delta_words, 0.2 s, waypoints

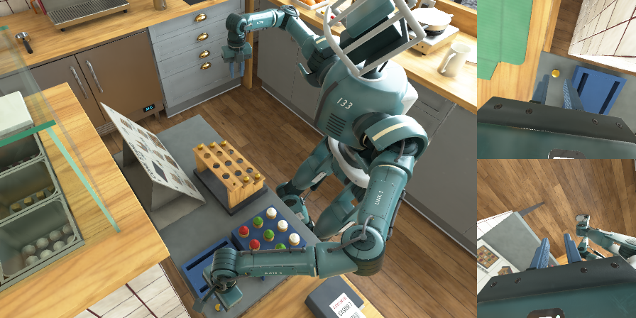R -17 747 1074, -1 100 -1, 95 1 31, 29. L -65 904 241, -13 99 -11, -61 0 79, 29. Base. Camera 966, -1 77 64, 100 1 0

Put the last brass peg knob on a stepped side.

R right 0 L left 2 down 6 near 6 tipaway 0 B500500500
